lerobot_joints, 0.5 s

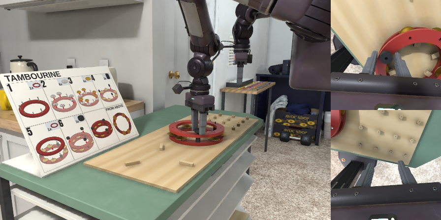R joints 140 65 -132 127 -82 18 127, 379 -289 195, 0 0 -100, 32 -95 0, 51. L joints 114 14 -129 111 -52 11 -120, 405 55 66, 0 0 -100, 84 -54 0, 35. Torso joints 769. Base. Camera 24 887 334, 51 -83 -22, -85 -52 0
{"right_j1.pos": 139.5, "right_j2.pos": 65.3, "right_j3.pos": -131.8, "right_j4.pos": 126.9, "right_j5.pos": -82.2, "right_j6.pos": 17.5, "right_j7.pos": 126.9, "right_grip.pos": 46, "left_j1.pos": 114.1, "left_j2.pos": 14.1, "left_j3.pos": -129.1, "left_j4.pos": 111.2, "left_j5.pos": -51.8, "left_j6.pos": 10.7, "left_j7.pos": -120.2, "left_grip.pos": 32, "t1.pos": 769.4, "forward.pos": 0.0, "left.pos": 0.0, "turn_left.pos": 0.0}

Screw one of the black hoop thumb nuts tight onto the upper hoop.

{"right_j1.pos": 139.6, "right_j2.pos": 65.3, "right_j3.pos": -131.8, "right_j4.pos": 126.9, "right_j5.pos": -82.3, "right_j6.pos": 17.6, "right_j7.pos": 126.9, "right_grip.pos": 46, "left_j1.pos": 106.9, "left_j2.pos": 18.7, "left_j3.pos": -120.8, "left_j4.pos": 110.0, "left_j5.pos": -61.2, "left_j6.pos": 6.6, "left_j7.pos": -60.8, "left_grip.pos": 32, "t1.pos": 769.0, "forward.pos": 0.0, "left.pos": 0.0, "turn_left.pos": 0.0}
